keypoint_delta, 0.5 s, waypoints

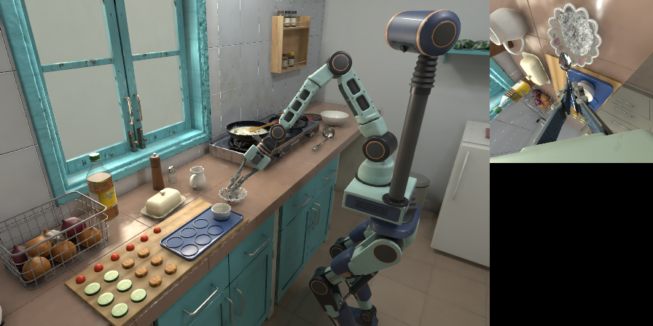R -48 634 1145, -65 72 -24, 76 60 -24, 6. Base. Camera 750, 0 42 91, 100 0 0

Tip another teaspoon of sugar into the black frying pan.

R500508500505503499496496502
